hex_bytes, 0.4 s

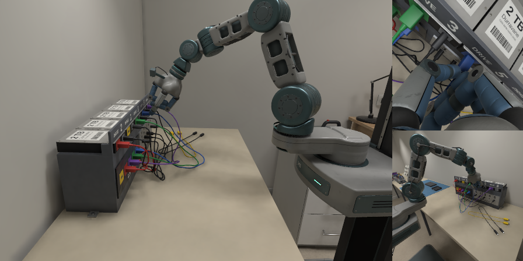R -157 239 901, -54 84 -3, 1 4 100, 0, tips 0 -6 155, -23 0 95, 0 13 156, 16 0 125. Base. Camera 434, 1 33 95, 100 -3 0

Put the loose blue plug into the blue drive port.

7808227AD800800800FFF8007E08198008008008008328237F480080C807800806
